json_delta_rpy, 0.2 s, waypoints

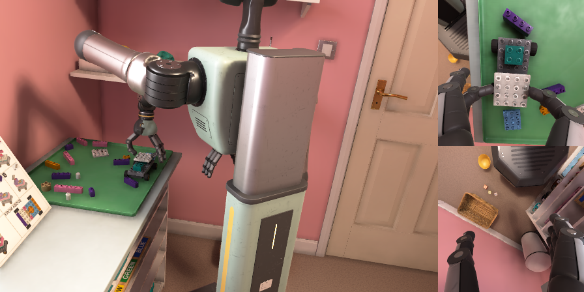R 348 -158 9, 0 0 -100, 0 100 0, 126, tips 0 -75 145, 23 74 147, 0 74 147, -23 74 147. L 461 144 71, -14 11 -98, 65 76 -1, 56, tips 0 38 132, 23 -77 145, 0 -36 135, -23 -77 145. Base. Camera -818 646 716, 76 -51 -39, -52 -85 9

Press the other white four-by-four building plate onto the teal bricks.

{"right": {"position": {"x": 0.3, "y": -0.2, "z": -0.9}}, "left": {"position": {"x": 9.4, "y": 4.8, "z": 11.2}, "rotation": {"roll": 0.1, "pitch": -0.5, "yaw": 0.0}, "grip": 0.47, "thumb": {"thumb_x": 0.0, "thumb_y": 0.8, "thumb_z": 2.0}, "index": {"index_x": 0.0, "index_y": -16.6, "index_z": -8.8}, "middle": {"middle_x": 0.0, "middle_y": -1.7, "middle_z": 2.0}, "ring": {"ring_x": 0.0, "ring_y": -16.6, "ring_z": -8.8}}, "base": {"forward": 0.5, "left": -0.1, "turn_left": -0.1}}
